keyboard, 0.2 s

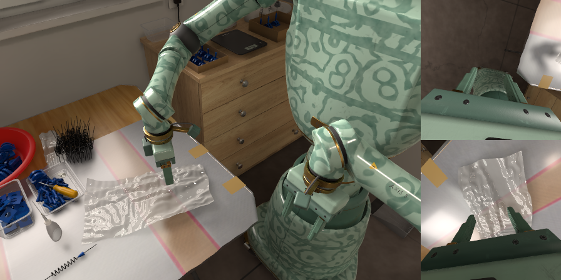R -134 586 527, 1 100 1, 26 0 -96, 71. L 177 554 340, -15 98 -11, -60 0 80, 60. Camera 1368, -2 67 74, 100 3 0

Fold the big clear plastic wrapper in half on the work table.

R> a3 f17 s10
